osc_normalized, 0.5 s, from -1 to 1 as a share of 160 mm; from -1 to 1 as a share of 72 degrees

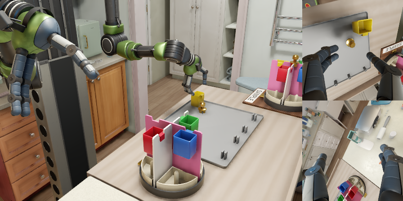R 631 -431 444, 65 -21 -73, -68 -59 -44, 126, tips 0 -75 146, 12 74 147, -12 74 147. L 437 360 139, 7 32 -94, 24 91 33, 69, tips 0 44 145, 12 -42 146, -12 -42 146. Base. Camera 1049 -656 629, -60 68 -43, 76 65 -3

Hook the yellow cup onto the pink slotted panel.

[0.000, 0.000, 0.000, 0.000, 0.000, 0.000, -1.00, 0.000, 0.000, 0.000, 0.000, 0.000, 0.000, 0.000, 0.000, 0.000, -0.223, 0.366, -0.157, -0.070, -0.088, 0.117, -0.10, 0.000, 0.000, 0.000, 0.000, 0.000, 0.000, 0.000, 0.000, 0.000, 0.000, 0.000, 0.000]
